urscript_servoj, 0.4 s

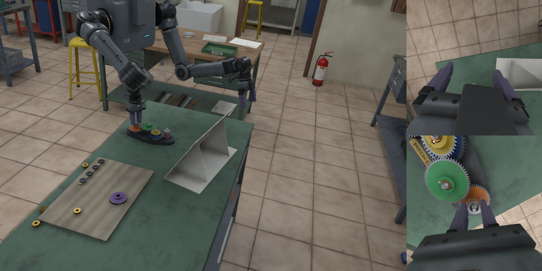R joints 70 9 -130 125 -64 -40 29, 151 -84 76, 0 0 -100, -9 -100 0, 31. L joints 24 0 11 92 -7 -96 -3, 609 310 226, 34 0 -94, 0 -100 0, 94. Torso joints 612. Base. Camera 1355 -1163 1031, -48 69 -54, 79 61 8
servoj([1.2185, 0.1530, -2.2660, 2.1770, -1.1193, -0.7027, 0.5031]) # right
rq_move(171) # right
servoj([0.4105, 0.0014, 0.1859, 1.6089, -0.1238, -1.6714, -0.0604]) # left
rq_move(0) # left
set_torso([0.612])
set_base([0.000, 0.000, 0.0000])

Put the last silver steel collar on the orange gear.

servoj([1.2057, 0.1588, -2.2751, 2.1539, -1.0961, -0.7100, 0.4692]) # right
rq_move(255) # right
